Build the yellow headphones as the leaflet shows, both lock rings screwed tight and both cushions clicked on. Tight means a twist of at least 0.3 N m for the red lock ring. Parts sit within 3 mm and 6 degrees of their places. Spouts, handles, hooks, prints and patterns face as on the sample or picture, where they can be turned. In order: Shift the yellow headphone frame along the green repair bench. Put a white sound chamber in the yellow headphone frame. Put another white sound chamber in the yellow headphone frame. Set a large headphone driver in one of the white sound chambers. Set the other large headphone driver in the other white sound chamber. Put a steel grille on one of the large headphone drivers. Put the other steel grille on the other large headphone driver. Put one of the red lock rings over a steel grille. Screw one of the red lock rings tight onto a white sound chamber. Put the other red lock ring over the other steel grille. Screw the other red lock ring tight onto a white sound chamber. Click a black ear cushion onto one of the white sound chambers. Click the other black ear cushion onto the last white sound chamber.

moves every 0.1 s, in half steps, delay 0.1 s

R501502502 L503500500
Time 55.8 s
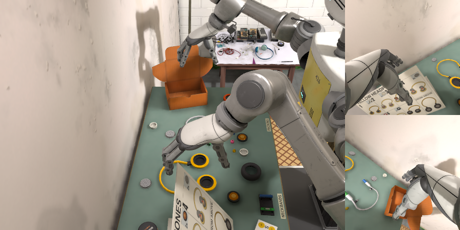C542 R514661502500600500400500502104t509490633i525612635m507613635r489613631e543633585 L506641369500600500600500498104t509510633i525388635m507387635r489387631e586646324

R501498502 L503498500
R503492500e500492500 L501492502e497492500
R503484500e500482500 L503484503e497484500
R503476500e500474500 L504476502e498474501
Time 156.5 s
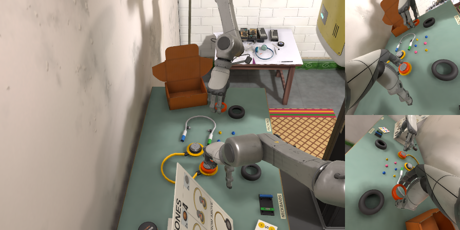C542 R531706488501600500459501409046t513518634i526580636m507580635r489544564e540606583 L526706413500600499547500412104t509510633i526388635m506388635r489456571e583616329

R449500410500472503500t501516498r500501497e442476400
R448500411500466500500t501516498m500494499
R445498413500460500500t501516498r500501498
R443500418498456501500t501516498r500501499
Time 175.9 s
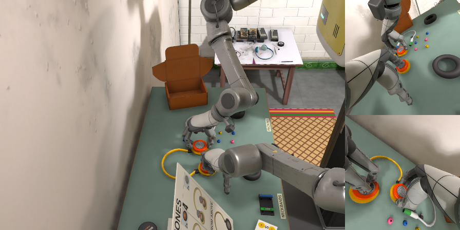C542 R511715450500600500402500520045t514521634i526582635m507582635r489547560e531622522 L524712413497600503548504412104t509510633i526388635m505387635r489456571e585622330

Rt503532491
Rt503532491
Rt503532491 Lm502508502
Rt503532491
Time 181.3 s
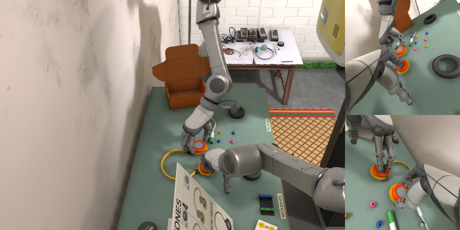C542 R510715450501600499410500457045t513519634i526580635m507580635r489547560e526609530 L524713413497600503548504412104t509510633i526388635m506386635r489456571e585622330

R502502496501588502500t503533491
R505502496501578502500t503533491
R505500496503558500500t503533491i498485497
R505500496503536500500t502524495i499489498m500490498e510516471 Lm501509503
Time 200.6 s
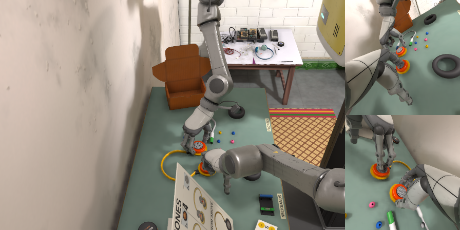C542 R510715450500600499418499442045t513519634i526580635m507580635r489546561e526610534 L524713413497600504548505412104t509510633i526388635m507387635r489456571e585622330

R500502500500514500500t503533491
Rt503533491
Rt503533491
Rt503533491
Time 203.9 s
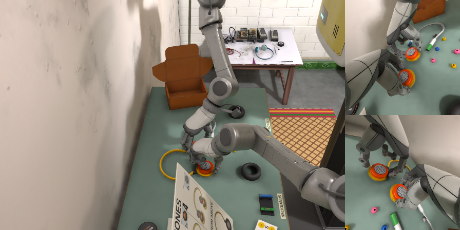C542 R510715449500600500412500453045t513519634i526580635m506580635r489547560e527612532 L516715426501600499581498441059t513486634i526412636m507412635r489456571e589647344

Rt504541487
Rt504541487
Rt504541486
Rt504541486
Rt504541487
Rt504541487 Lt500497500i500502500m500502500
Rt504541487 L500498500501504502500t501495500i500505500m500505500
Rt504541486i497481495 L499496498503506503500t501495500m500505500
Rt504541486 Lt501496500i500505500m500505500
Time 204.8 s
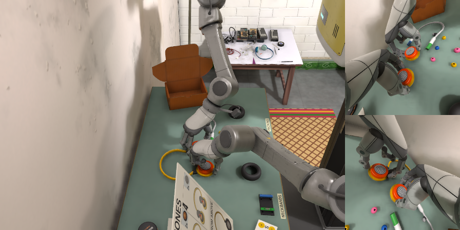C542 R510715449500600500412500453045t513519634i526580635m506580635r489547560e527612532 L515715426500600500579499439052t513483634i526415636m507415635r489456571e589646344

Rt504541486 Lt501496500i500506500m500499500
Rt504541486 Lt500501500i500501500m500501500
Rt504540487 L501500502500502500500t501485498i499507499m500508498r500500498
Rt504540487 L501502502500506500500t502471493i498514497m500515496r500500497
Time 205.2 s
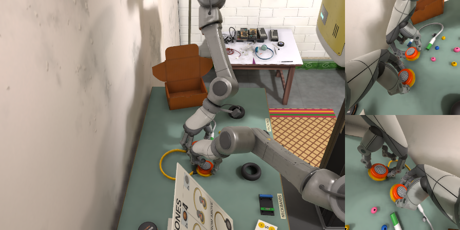C542 R510715449500600500412500453045t513519634i526580635m506580635r489547560e527612532 L515715426500600500579500438048t513481634i526417636m507417635r489456571e589646343

Rt503540487 L501502502500508500500t504462488i498520495m499518494r500500497
Rt503540486 L501500502500514500500t503463489r500500497
Rt503541486 L501500502500522500500t504462488i498521495m500519494r500500497
Rt503541486 L503500503500524500500t503463488r500500497
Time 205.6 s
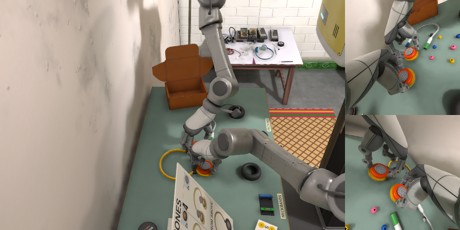C542 R510715449500600500412500453045t513519634i526580635m506580635r489547560e527612532 L515715426500600500572500430044t514479634i525418635m505418635r489456567e585642342

Rt503541486 L504500502500522500500t503463488r500500497
Rt503541487 L504500502500518500500t503463488r500499497
R501500502t503541487 L503500503500496500500t503463488r500499497
Rt503541487m501483495 Lt503463488
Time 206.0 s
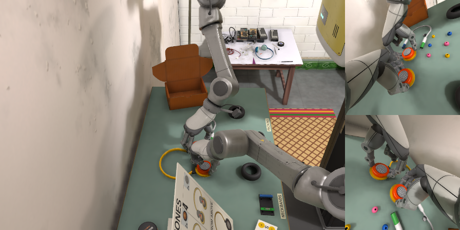C542 R510715449500600500412500453044t513519634i525579635m506580635r489547560e527612532 L514715425500600499567500426044t514479634i525418635m505418635r489455563e583640341

Rt503541487 Lt503463488r500499498
Rt503541487 Lt502463488
Rt503541487 Lt502463488r500499499
R500502500500500500500t502530493i498487498m500488497 Lt501473493i499515497m501514496
R500502500500502500500t500509499i499496499m500496499 L504500502500500500500t500492499i500504500m500504500
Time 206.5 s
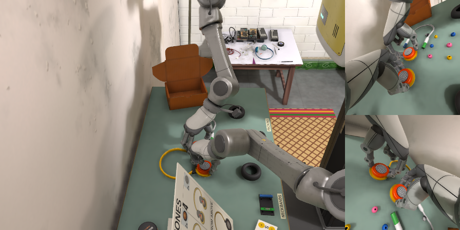C542 R510715449500600500411500454045t513519634i526579635m507580635r489547560e527612532 L515715426500600499569500427045t514479634i525418635m506418635r489454561e584641341

R501500502500504500500t500499500i500501500m500501500 L504500502500498500500t500501500i500499500m500499500r500501501
hold
Ri500501500m500501500 L501502502500500500500
Rt500501500i500501500 Lt500501500i500500499m500499500
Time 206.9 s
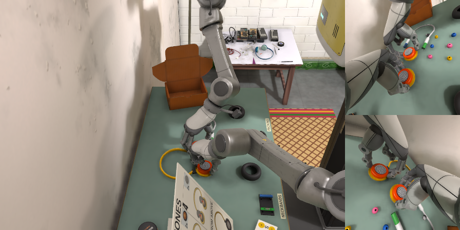C542 R510715449500600500410500456049t513516634i526581635m507582635r489547560e527613532 L515715426500600499570500428049t513481634i525416636m505416635r489455561e584641341

R501498502t500497499i500505500m500505500 L501496502t500503500i500497500m500497500
R501482502t499494499i500508500m500509500r500498505 L503482500t499509500i500492500m501492500r500501503
R505466506500502500500t499492499i500510500m500511500 L509468498500502500500t498510500i500490500m501490500r500501506
R523460528500506500500t499492500i500511500m500510500r500499506e491464523 L535462489500508500500t498509500i500490500m501490500r500501506
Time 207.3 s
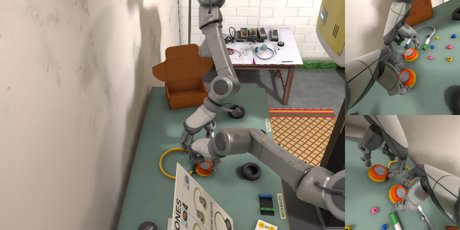C542 R511710450500600500410500457066t512509633i526591635m507592635r489545565e526610533 L516710425500600500569500428067t512490634i525406635m506407635r489456566e584639340

R545464551500508500500t499496500i500506500m500506500r500499506e495474541 L565464478500516500500i500495500m501495500r500500506
R560478570500512500500i500502500m500502500e500488557 L588478472500522500500i500499500r500500504
R566492580500514500500r500499503e507504559 L597492470500524500500i500502500m500501500
R567500582500514500500m500499500e511514561 L600500477502522499500
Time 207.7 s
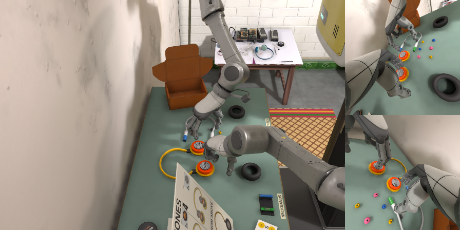C542 R522706463499600499407499463073t511506633i526595635m507596635r489544570e526607544 L532706419499600499558500419074t511494634i525404635m507404635r489456571e593628330

R568504584502516499500e514518561 L598502490502520499500
R568504584502516499500t500500501r500500501e517520559 L582504508500516500500
R568504584502514499500e524526563 L563506521499512498500
R568506584502514499500e539546579 L543510521500508497500
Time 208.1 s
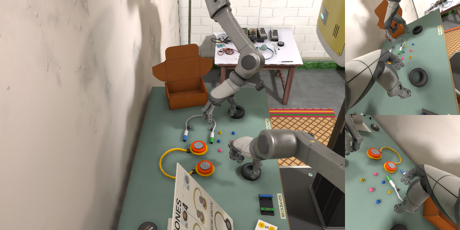C542 R536706480499600500403499474073t511506634i526595635m507595635r489544571e530612557 L549706419499600500548500412073t511494634i525405635m507405635r489456571e601625327

R565506579502514499500e546550581 L525510515
R556506565500512500500e551550578 L514506507
R546508553500510500500e546542563
R533510537502508499500e535532543
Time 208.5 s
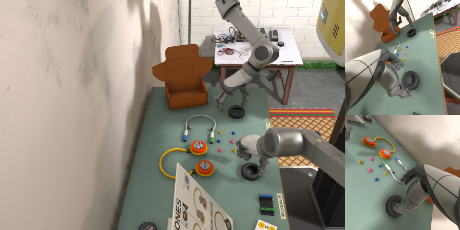C542 R548706494500600499402499483073t511506634i526595635m507595635r489544571e541622573 L553707421500600500547500412073t511494634i525405635m507405635r489456571e603627327

R520510525e526520528
R509508511500502500500e516512513
hold
R503502500
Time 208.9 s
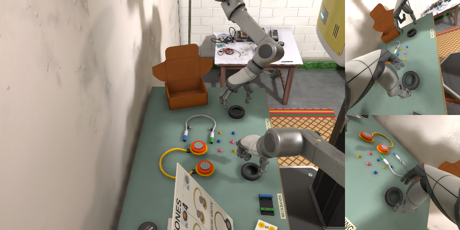C542 R550708498500600500401500485073t511506634i526595635m507595635r489544571e545626577 L553708421500600500547500412073t511494634i525405635m507405635r489456571e602627327

hold
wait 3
L503514503
L503528503
L503538503
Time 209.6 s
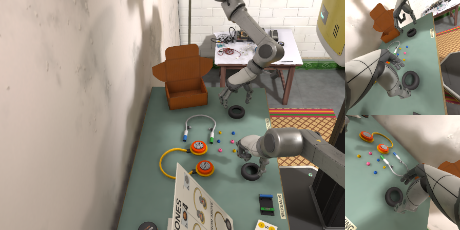C542 R550708498500600500401500485073t511506634i526595635m507595635r489544571e545626577 L553709421500600500547500412073t511494634i525405635m507405635r489456571e603629328

L501540502498498501500
L501532502
L501522502t500499500i500502500m500502500
L503512500500502500500t501496500i500505500m500505500
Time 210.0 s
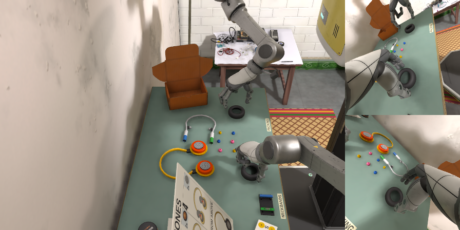C542 R550707497500600500401500485073t511506634i526595635m507595635r489544571e545626577 L553717422500600500548500412073t511494634i525405635m507405635r489456571e604633330

L503504500501506502500m500505500
Lt501496500i500505500m500505500
Lt501496500i500505500m500505500
Lt501496500i500505500m500505500
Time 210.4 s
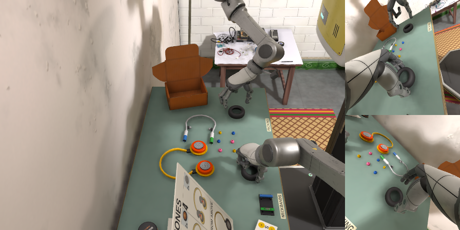C542 R550708497500600500401500485073t511506634i526595635m507595635r489544571e545626577 L553717422499600500545500411063t512490634i525411635m507411635r489456571e603633330

Lt500499500i501500500m500501500
Lt501483499i500507500m500507499r500500499
Lt503466494i499515498m500514496r500500497
Lt504456489i498522496m500520494
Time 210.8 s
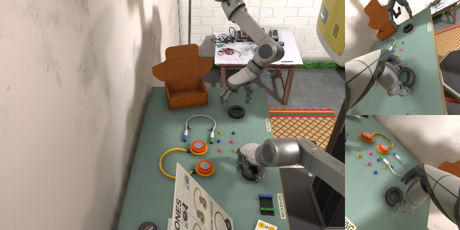C542 R550708497500600500401500485073t511506634i526595635m507595635r489544571e545626577 L553717422499600500545500411059t512487634i526412636m507413635r489456570e603633330

L501500502t504458489r500500497
L501492502t504456488i497524495m499522494r500500497
L501482502t504457488r500500497
L497466500t504457488r500500497
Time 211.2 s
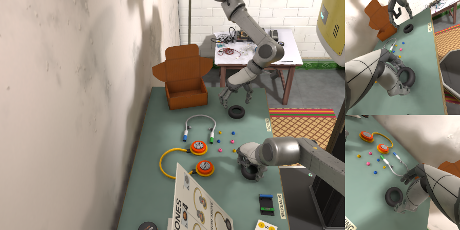C542 R550708497500600500401500485073t511506634i526595635m507595635r489544571e545626577 L553715422499600500545500411057t512487634i526413635m506413635r489456566e603632329

L487454500t504456487r500499497
L456454503t504456487r500499497
L424462502t504456487
L403478502499498498500t504456488r500499498
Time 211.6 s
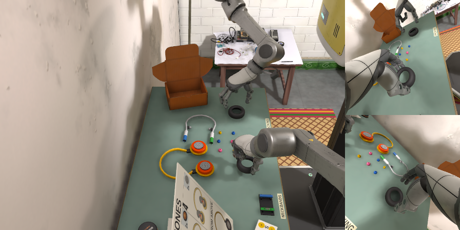C542 R550707497500600500401500485073t511506634i526595635m507595635r489544571e545626577 L543706422499600500545500411057t512487634i526413635m506413635r489455562e595625328

R501502502 L396492502t504456488
L396500502500498500500t504456488r499499499
L400500501t504456488r499499499
L413502501501498502500t504456488
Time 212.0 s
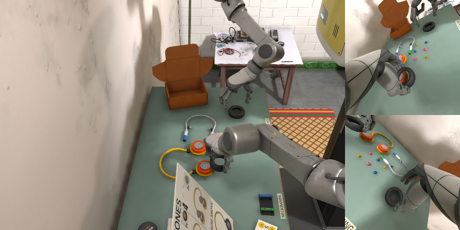C542 R550708498500600500401500485073t511506634i526595635m507595635r489544571e545626577 L521705423500600500547500411057t512487634i526413635m506414635r489454560e578623334

L429504501t504456488
L452508501t504456488
L472510500t504456488
L490508500t504456488
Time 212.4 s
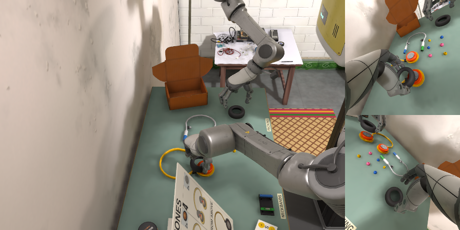C542 R550708498500600500401500485073t511506634i526595635m507595635r489544571e545626577 L509707423500600500547500412057t512487634i526413635m506414635r488454560e570622338

Lt504456488
Lt504456488
Lt503456488
Lt503456488
Lt503456488
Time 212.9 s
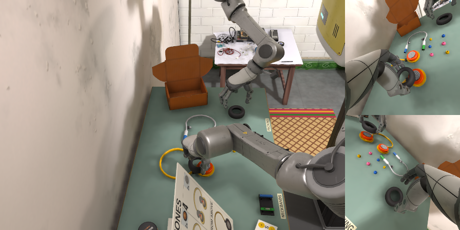C542 R550708498500600500401500485073t511506634i526595635m507595635r489544571e545626577 L509707423500600500547500412057t512487634i526413635m506414635r488454560e570622338

Lt503456488
Lt503456488
Lt503456488
Lt503456488
Lt503456488
L512504508t503456488
L524506514t503456488
L530514517t503456488
L527520514t503456488
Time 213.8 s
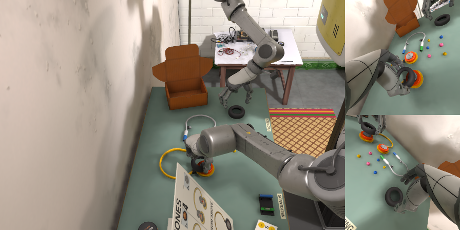C542 R550708498500600500401500485073t511506634i526595635m507595635r489544571e545626577 L512708425500600500547500412057t512487634i526413635m506414635r488454560e572625338

L518522509t503456488
L507522505t503456488
L501524502t503456488
L502524499t503456488
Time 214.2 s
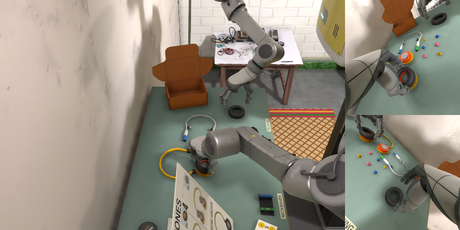C542 R550708498500600500401500485073t511506634i526595635m507595635r489544571e545626577 L514713426500600500547500412057t512487634i526413635m506414635r488454560e574629339

L503522500t503456488
L501520502t503456488
L503526500t503456488i498523496m500521495
L503530500t504455487m500521494
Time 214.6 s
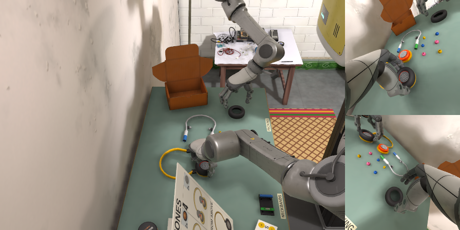C542 R551707498500600500401500485073t511506634i526595635m507595635r489544571e545626577 L514715426499600500547501412057t512488634i526414635m506415635r488454560e574630340

L503532497t504455488
L503528497t504454488
L505518496t504454488
L505508496t505454488
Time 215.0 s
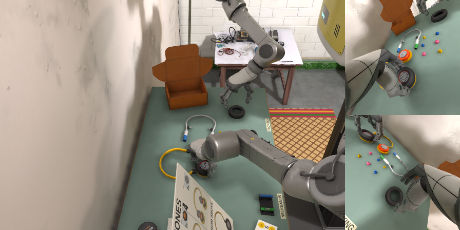C542 R551708498500600500401500485073t511506634i526595635m507595635r489544571e545626577 L514715426499600500547500412057t512488634i526415635m507415634r488454560e574630340

L503500497t504454488
L504494499t504455488
L504494499500500500500t504455488
L503494500t504455488
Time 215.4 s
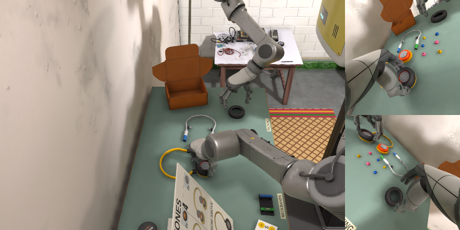C542 R550708498500600500401500485073t511506634i526595635m507595635r489544571e545626577 L514714426500600500547500412057t512488634i526414635m507415635r488454560e574630339

Lt504455488
Lt504455488
Lt504455488
L501500502t504455488
Lt504455488
Lt504455488
Lt504455488
Lt504455488
R503504500 Lt504455488
R504516499 L501506502t504455488
